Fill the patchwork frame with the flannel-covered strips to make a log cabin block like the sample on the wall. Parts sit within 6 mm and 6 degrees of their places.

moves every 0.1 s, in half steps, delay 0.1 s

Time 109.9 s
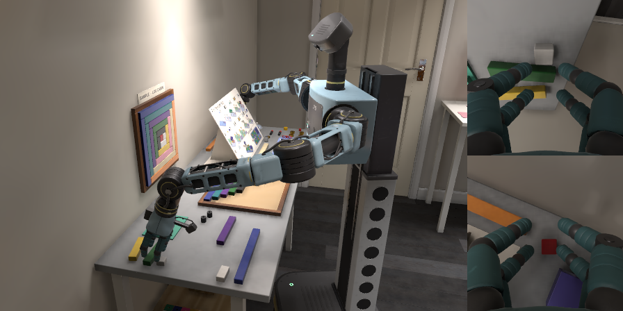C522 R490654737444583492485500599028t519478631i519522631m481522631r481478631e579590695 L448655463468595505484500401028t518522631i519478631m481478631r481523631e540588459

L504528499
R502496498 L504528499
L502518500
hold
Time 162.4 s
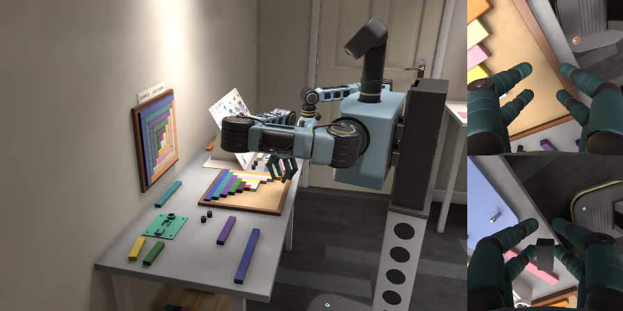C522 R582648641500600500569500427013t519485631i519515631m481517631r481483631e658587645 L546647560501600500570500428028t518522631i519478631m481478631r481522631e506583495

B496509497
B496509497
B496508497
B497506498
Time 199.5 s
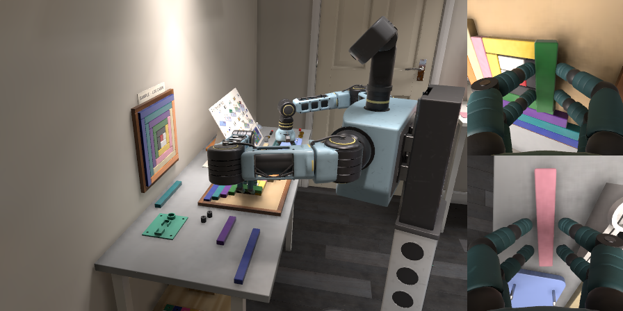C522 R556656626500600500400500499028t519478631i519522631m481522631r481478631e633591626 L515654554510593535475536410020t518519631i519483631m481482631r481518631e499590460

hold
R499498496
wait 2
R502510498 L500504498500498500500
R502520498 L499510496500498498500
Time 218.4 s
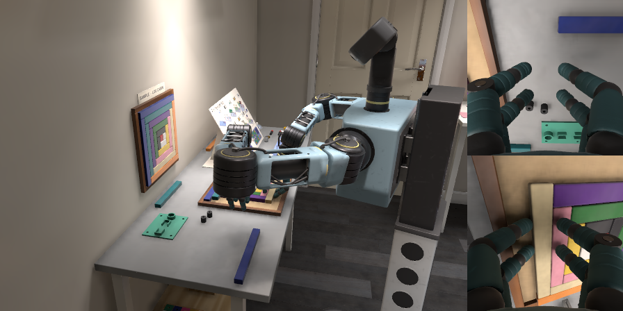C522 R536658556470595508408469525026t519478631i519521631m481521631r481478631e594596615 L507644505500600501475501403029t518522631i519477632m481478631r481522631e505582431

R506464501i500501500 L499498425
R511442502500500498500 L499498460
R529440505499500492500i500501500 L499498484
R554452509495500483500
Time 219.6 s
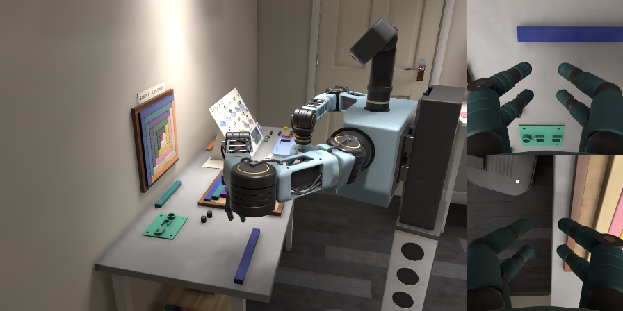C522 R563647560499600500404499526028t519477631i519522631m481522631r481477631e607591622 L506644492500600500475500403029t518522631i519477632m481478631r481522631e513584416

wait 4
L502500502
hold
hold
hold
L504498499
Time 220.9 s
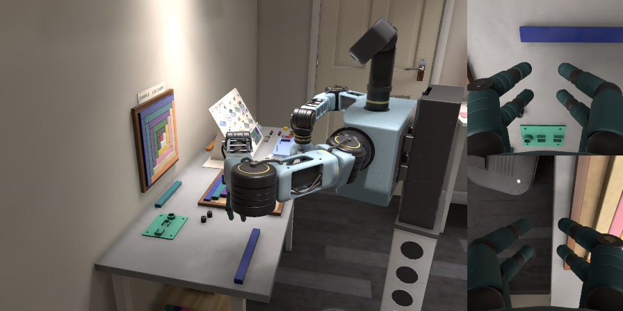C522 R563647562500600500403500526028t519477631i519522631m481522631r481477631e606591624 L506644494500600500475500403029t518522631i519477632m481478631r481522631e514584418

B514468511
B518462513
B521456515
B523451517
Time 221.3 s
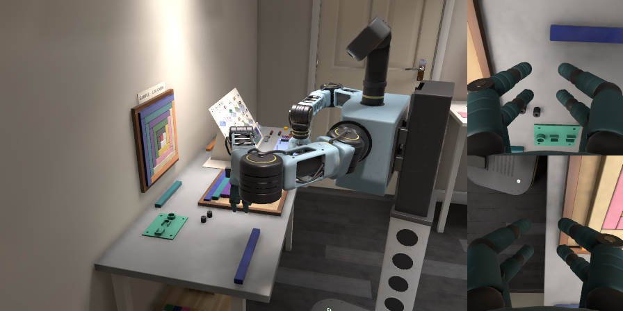C522 R563647576500600500403500522028t519477631i519522631m481522631r481477631e605591638 L509644506500600500479500402029t518522631i519477632m481478631r481522631e518584429

B525447518
R504500501 L502498502 B527443519
B528440520
B529437522
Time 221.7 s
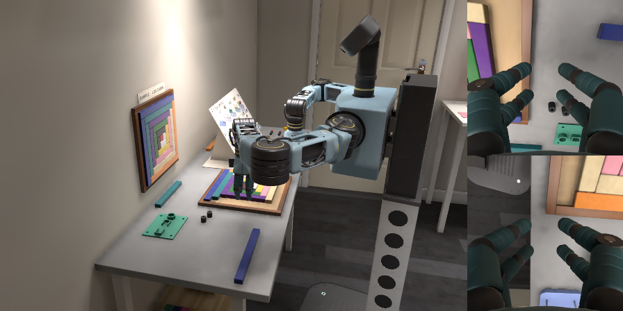C522 R561647599500600500401500517028t519477631i519522631m481522631r481477631e600591662 L511644526500600500484500401029t518522631i519477632m481478631r481522631e525584449

B530436522
B531435522
B531435522
B530436522
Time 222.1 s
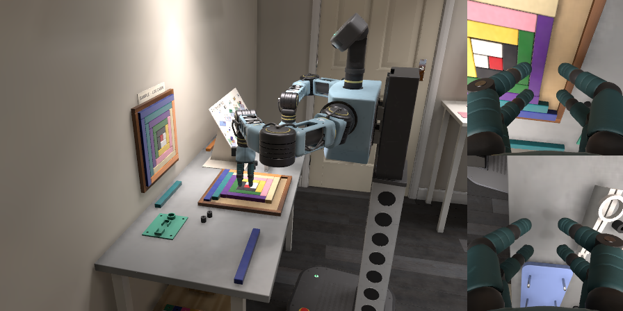C522 R558647626500600500401500510028t519477631i519522631m481522631r481477631e592591691 L513644550500600500491500400029t518522631i519477632m481478631r481522631e531584473

B529439521
B527442520
B526445519
B524448518
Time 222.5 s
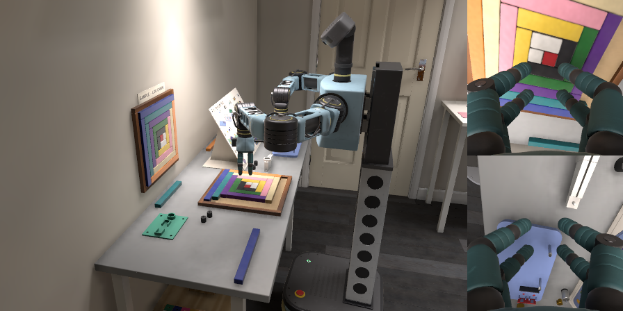C522 R553647651500600500400500504028t519477631i519522631m481522631r481477631e583591719 L513644573500600500497500400029t518522631i519477632m481478631r481522631e536584497

B522453516
B519459514
B516466511
B513472509
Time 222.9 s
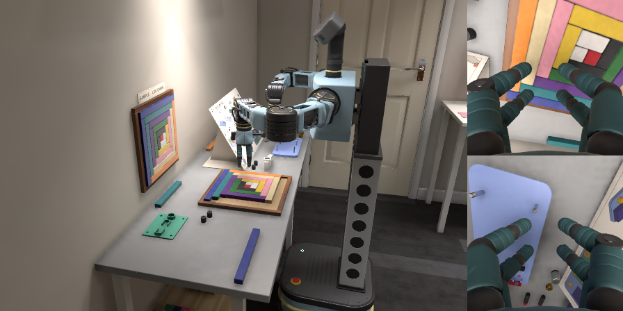C522 R548647670500600500400500499028t519477631i519522631m481522631r481477631e575591740 L512644590500600500502500400029t518522631i519477632m481478631r481522631e539584516

B510479507
B506486505
B503493503
hold
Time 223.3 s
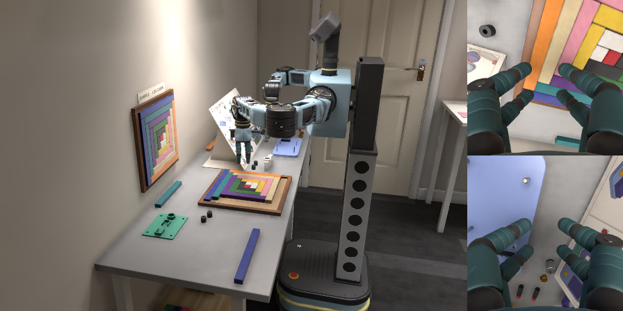C522 R546647678500600500400500498028t519477631i519522631m481522631r481477631e570591749 L511644596500600500503500400029t518522631i519477632m481478631r481522631e540584525

hold
hold
hold
hold
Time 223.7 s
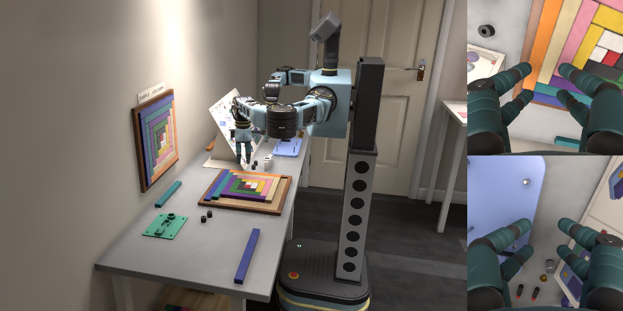C522 R546647677500600500400500497028t519477631i519522631m481522631r481477631e570591750 L511644596500600500504500400029t518522631i519477632m481478631r481522631e540584525

R502490502 L495498497500502502500
R503482504 L482498487501504504500
R501480516 L454498465500508510500
R500486536 L424500446500512514500
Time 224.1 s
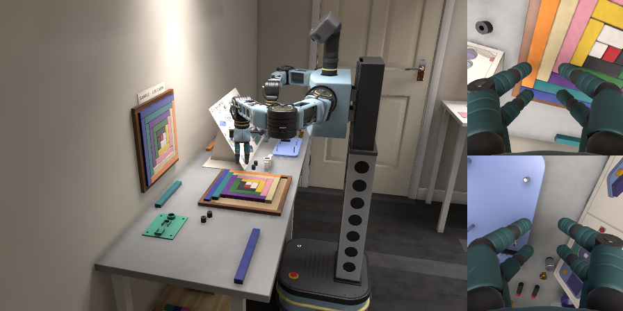C522 R546645678500600500400500497028t519477631i519522631m481522631r481477631e570590750 L509644595499600500502500400029t518522631i519477632m481478631r481522631e540584525

R498492571 L399500428499516520500
R497496604 L383500418500520522500
R497498626494504503500 L376498414500520526500
R499500638491506506500 L375500412500520526500
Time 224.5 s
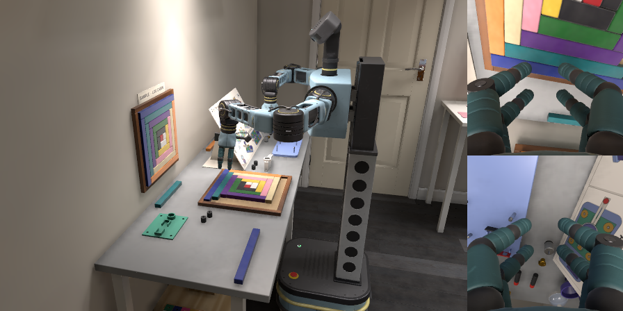C522 R545644690500600499400500497028t519477631i519522631m481522631r481477631e580589756 L491644582488599502492501400029t518522631i519477632m481478631r481522631e545585522

R498500644484510511500 L375506410502520526500
R498500644480514514500 L375518410502522526500
R498500642476516516500 L379538419502520524500
R495500637477518518500 L383554435502516522500
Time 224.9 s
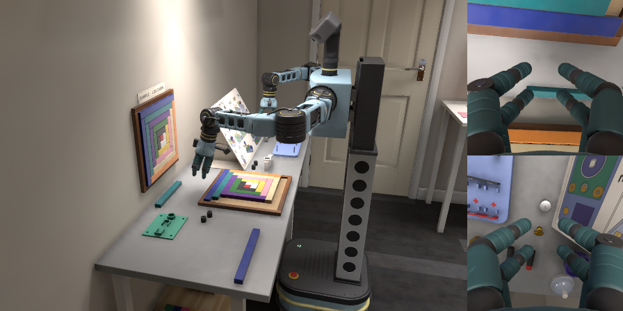C522 R544644715493599488400494504028t519477631i519522631m481522631r481477631e608589763 L469646567475597506479501402029t518522631i519477632m481478631r481522631e546586521

R479500617477518518500 L386556462503510516500e442504538
R457500593477520518500 L388548486e428502553
R424500564475520520500 L413532503499502506500e436500551
R396502544475520520500 L444516505
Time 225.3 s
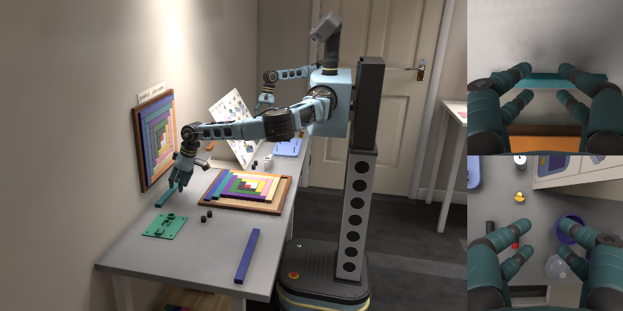C522 R539644734481595475403485517028t519477631i519522631m481522631r481477631e624587762 L449655561469595510473501404029t518522631i519477632m481478631r481522631e538587527

R377500531477520520500 L474504504499500504500
R370500524477522520500
R368498522479522522500e411510503
R369500518481520519500
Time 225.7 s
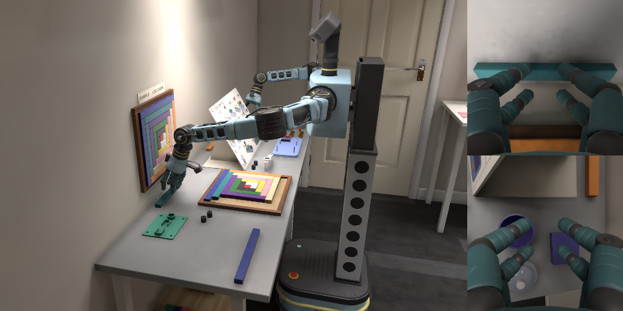C522 R517644740467587464408478531028t519477631i519522631m481522631r481477631e614589763 L444656561467594509473500404029t518522631i519477632m481478631r481522631e532587532

R380498500486514515500
R398500475491510510500
R417498439
R433500414
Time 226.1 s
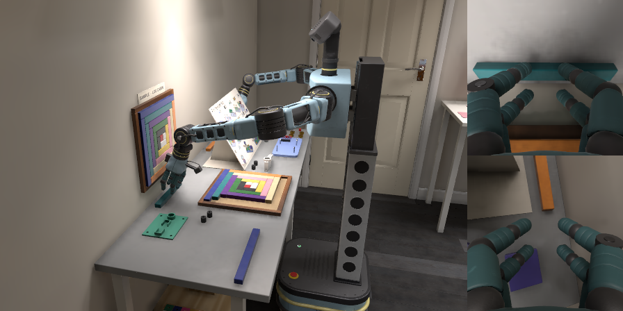C522 R497644740458581460412474541028t519477631i519522631m481523631r481477631e598591762 L443656561467594509473500404029t518522631i519477632m481478631r481522631e532587531

R450512411
R465526427
R482540454e472510489
R492546479e485510492
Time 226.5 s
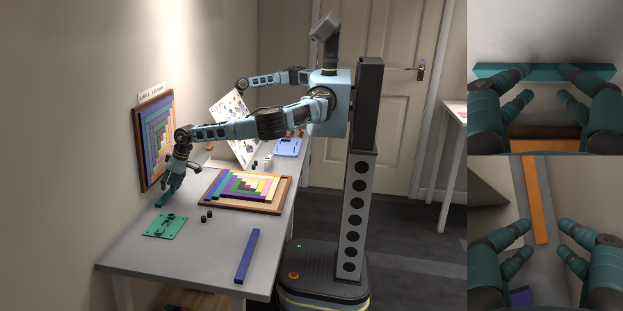C522 R488647726457581460413474541028t519477631i519522631m481523631r481477631e588593759 L443656561467594509473500404029t518522631i519477632m481478631r481522631e533587531

R499536494
R502522498
hold
hold
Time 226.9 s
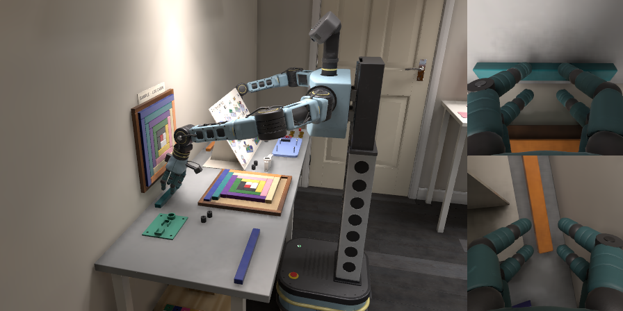C522 R487653724457581460413474541028t519477631i519522631m481522631r481477631e586594758 L444656561467594509473500404029t518522631i519477632m481478631r481522631e533587531

hold
L498498502
L494500503
L492510503
L492520503
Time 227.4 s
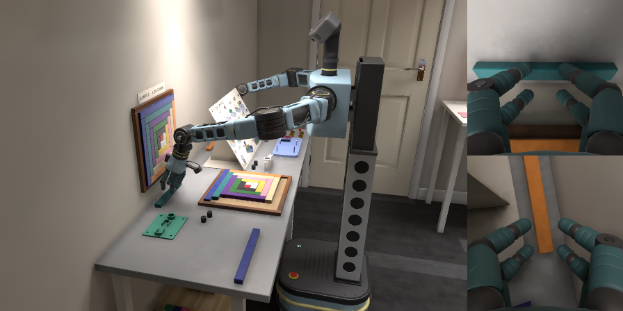C522 R487653724457581460413474541028t519477631i519522631m481522631r481477631e586595758 L443656561467594509473500404029t518522631i519477632m481478631r481522631e532587532

L496526503
L500522500
L502514500
L508506499
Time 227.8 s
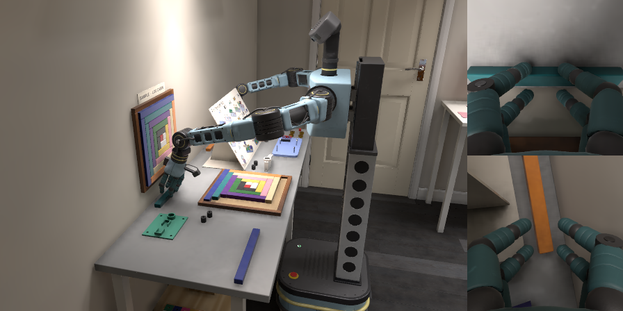C522 R487653724457581460413474541028t519477631i519522631m481522631r481477631e586595758 L442660562467594509473500404029t518522631i519477632m481478631r481522631e531589533

L517502495
L531502491
L542502487
L550502485
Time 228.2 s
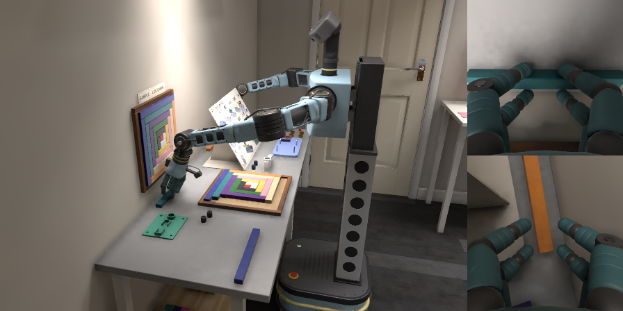C522 R487653724457581460413474541028t519477631i519522631m481523631r481477631e586595758 L444661561467594509473500404028t518522631i519478631m481478631r481522631e532589532

L550502485
L548502486
L537500490
L523498492
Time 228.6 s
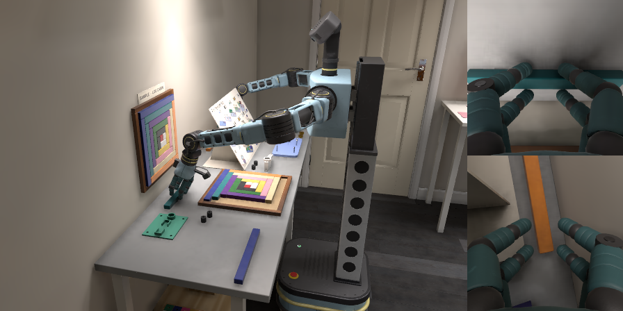C522 R487653724457581460413474541028t519477631i519522631m481523631r481477631e586595758 L452661559467594509473500404028t518522631i519478631m481478631r481522631e539589526

L511486496
L506472499
L502472500
hold
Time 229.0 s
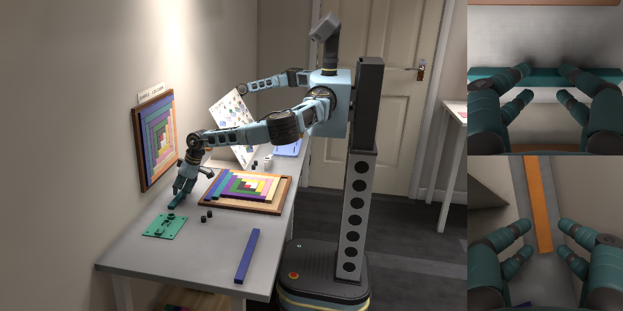C522 R487653724457581460413474541028t519477631i519522631m481523631r481477631e586595758 L454659558467594509473500404028t518522631i519477631m481478631r481522631e541588524

hold
L502498502
hold
hold
L502494500
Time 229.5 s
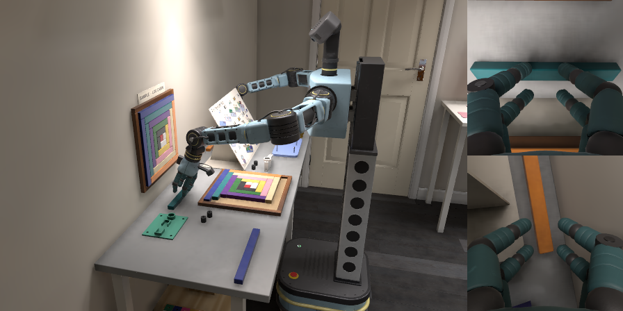C522 R487653724457581460413474541028t519477631i519522631m481523631r481477631e586595758 L454657558467594509473500404029t518522631i519477631m481478631r481522631e542588524

L502492500500496498500
L502492500499482496500
L502494502499464492500
L500496502498446488500
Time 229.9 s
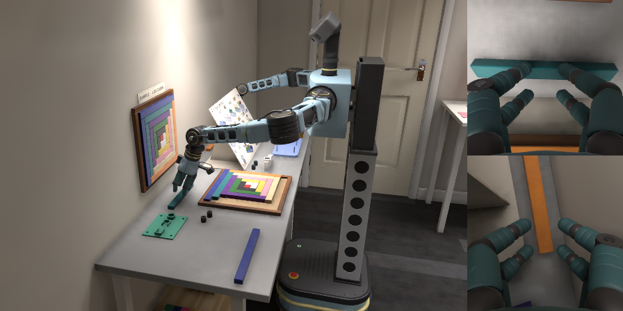C522 R487653724457581460413474541028t519477631i519522631m481523631r481477631e586595758 L455656558468594507479500402029t518522631i519477631m481478631r481522631e541588524

Re496500499 L500498502500432486500e464490528
L500498502501424484500
L500496500503420483500
L500496500505420483500
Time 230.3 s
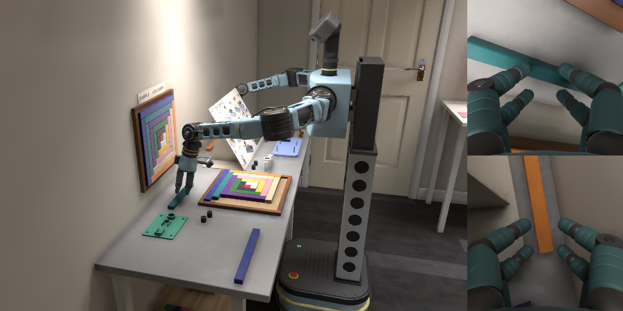C522 R487653724457581460413474541028t519477631i519522631m481522631r481477631e586594758 L454656558476597496519500402029t518522631i519477631m481478631r481522631e537587528

L500498500505420483500
L500498500508420485500
L500498500510420486500
L502500498512420488500
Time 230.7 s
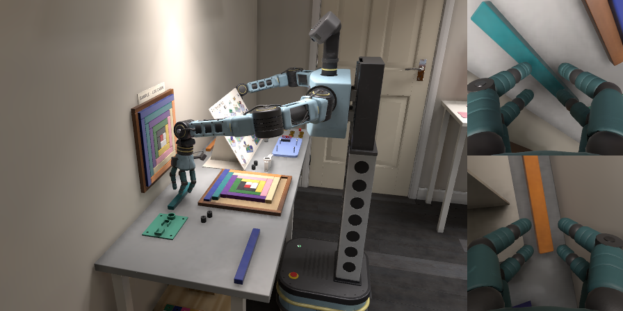C522 R487653724457581460413474541028t519477631i519522631m481522631r481477631e586594758 L454656558490599491563500423029t518522631i519477631m481478631r481522631e531586533

Re498504498 L502498498514422489500e481498521
L502498498513428492500
L502498498511440494500
L502498500508458497500
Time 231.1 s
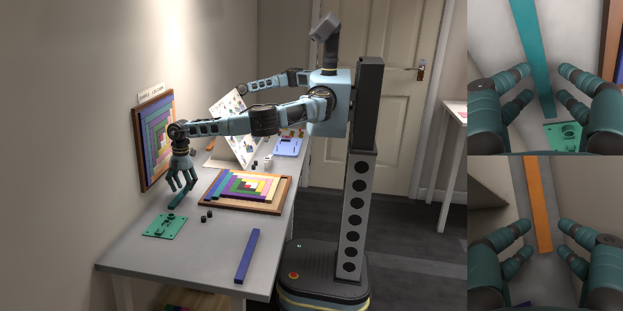C522 R487653724457581460413473541028t519477631i519522631m481523631r481477631e586595758 L454656558499600497591500459029t518522631i519477631m481478631r481522631e528587537

L502498500506476499500
hold
hold
hold
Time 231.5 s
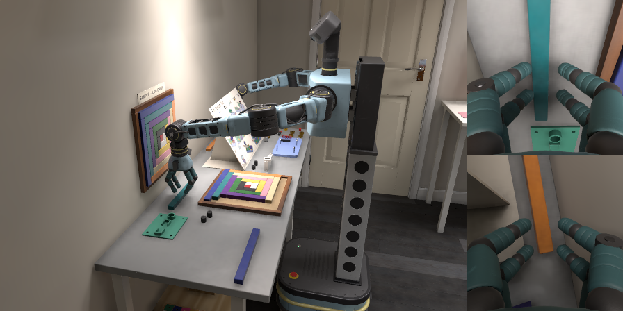C522 R487653724457581460413474541028t519477631i519522631m481523631r481477631e586595758 L454656558500600500596500473029t518522631i519477631m481478631r481522631e527587537

L498500502
L496502503
L493510505
L493520505
L497526505
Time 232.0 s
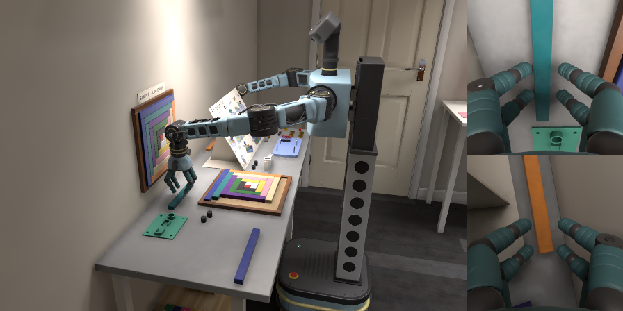C522 R487653724457581460413474541028t519477631i519522631m481523631r481477631e586595758 L454657558500600500596500473029t518522631i519477631m481478631r481522631e526587538

L500528502
hold
L502508500
hold
